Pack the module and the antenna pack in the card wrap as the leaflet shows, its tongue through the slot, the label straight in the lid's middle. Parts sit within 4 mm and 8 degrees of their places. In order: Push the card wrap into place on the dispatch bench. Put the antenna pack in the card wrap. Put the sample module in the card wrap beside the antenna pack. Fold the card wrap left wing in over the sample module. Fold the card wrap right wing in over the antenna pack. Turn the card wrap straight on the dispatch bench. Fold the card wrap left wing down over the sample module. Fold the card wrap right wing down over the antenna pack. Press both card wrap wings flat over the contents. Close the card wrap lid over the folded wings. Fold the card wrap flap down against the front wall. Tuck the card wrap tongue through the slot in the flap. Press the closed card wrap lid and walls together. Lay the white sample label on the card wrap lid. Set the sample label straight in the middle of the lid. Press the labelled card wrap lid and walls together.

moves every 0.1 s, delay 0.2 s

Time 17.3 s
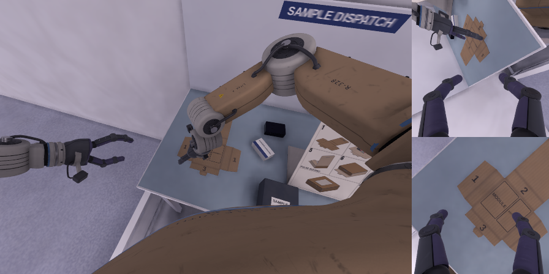C557 R491645324485595528589500545125t500429646i500571647e543549324 L434613311564564542446576464070t500544647i500457647e366554232 E482557

R520508530499526500500
R522507530499526500500
R524507527499525500500
R523506523500522500500
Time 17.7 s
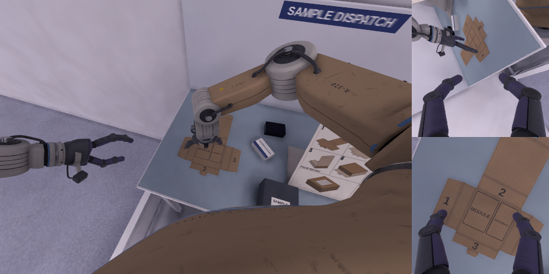C557 R499649338497596529600500508126t500428646i500571647e545552324 L434613311564564542446576464070t500544647i500457647e366554232 E482557

R519506518500518500500
R511509509500511500500
R505513502
R501512498
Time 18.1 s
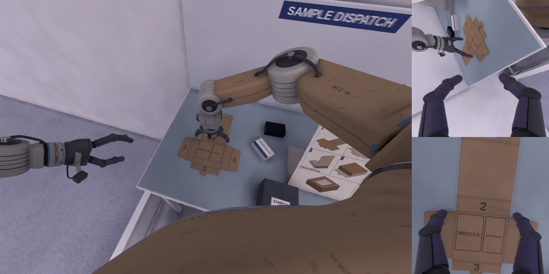C557 R507653349506596527597500476126t500428646i500571647e547555324 L434613311564564542446576464070t500544647i500457647e366554232 E482557

R500509497
R501504497
R500501496
R499500494500499500500
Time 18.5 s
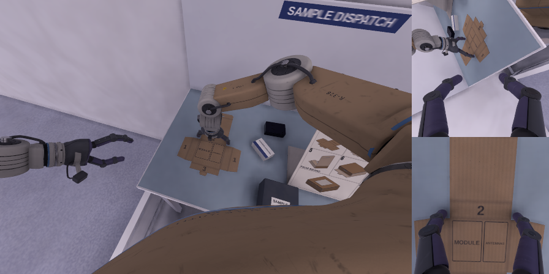C557 R508658349508596526596500472126t500428646i500571647e546559323 L434613311564564542446577464070t500544647i500457647e366554232 E482557

R497500493t500501500
R495500491500498500500
R492500489500496500500
R488500485499494500500
